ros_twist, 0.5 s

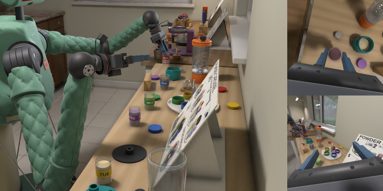R 504 -548 263, 89 44 -7, 44 -84 32, 110. L 796 133 108, 40 -19 -90, -43 -90 0, 43. Camera 307 -1674 575, 18 91 -36, 98 -20 0

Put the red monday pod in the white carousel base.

right_twist: {linear: {x: 0.000, y: 0.000, z: 0.000}, angular: {x: 0.00, y: 0.00, z: 0.00}}
right_gripper: {position: 0.110}
left_twist: {linear: {x: -0.017, y: -0.201, z: 0.078}, angular: {x: 0.00, y: 0.01, z: -0.44}}
left_gripper: {position: 0.033}
